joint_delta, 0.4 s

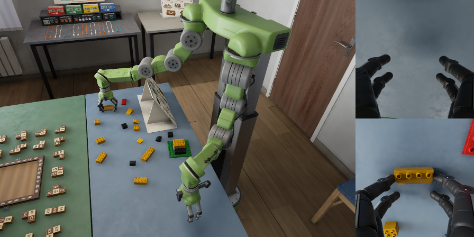R joints 35 33 23 23 152 94 -46, 525 -511 18, 0 0 -100, -96 29 0, 62, tips 18 -40 146, 18 38 146, -18 37 146, -18 -37 146. L joints 35 -9 42 81 119 149 -8, 402 418 120, 0 0 -100, 4 100 0, 86, tips 18 51 146, 18 -51 146, -18 -51 146, -18 51 146. Torso joints 766. Base. Camera 698 884 1074, -34 -68 -65, -90 43 2

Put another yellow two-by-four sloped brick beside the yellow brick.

R499493510504496508497481t500524494i500465490m500467491r500533491 L500500500500500500500499t500500500i500500500m500500499r500500499 B500500500
